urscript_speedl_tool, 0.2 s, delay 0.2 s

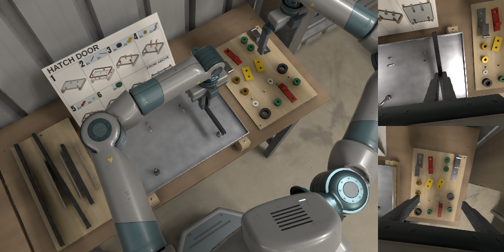R 306 976 707, 0 100 0, 85 0 53, 128. L 53 1040 498, 0 100 0, 85 1 53, 11. Base. Camera 1169, 0 93 37, 100 0 0

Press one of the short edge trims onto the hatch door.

speedl(in_tool([0.000, 0.000, 0.000, 0.00, 0.00, 0.00]), a=5) # right
rq_move(0) # right
speedl(in_tool([-0.018, 0.115, 0.076, 0.00, 0.00, 0.00]), a=5) # left
rq_move(254) # left
set_base([0.000, 0.000, 0.00])
